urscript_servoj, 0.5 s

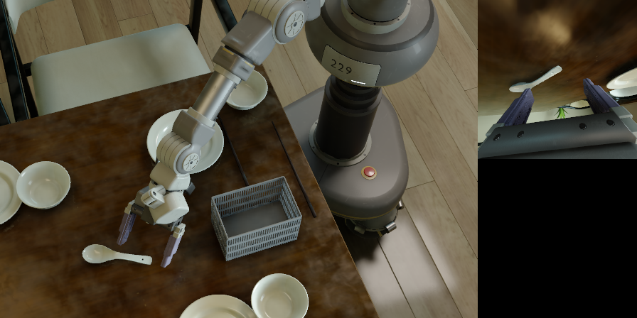R joints 23 76 14 47 3 18 -25, 815 -204 51, 67 -2 -74, 4 100 0, 94. Torso joints 107. Camera 1386 217 1563, -48 -19 -85, -43 90 4
servoj([0.3953, 1.3319, 0.2432, 0.8155, 0.0585, 0.3090, -0.4345])
rq_move(0)
set_torso([0.107])

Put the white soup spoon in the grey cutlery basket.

servoj([0.2618, 1.3575, -0.0773, 0.7646, 0.1290, 0.2720, -0.0578])
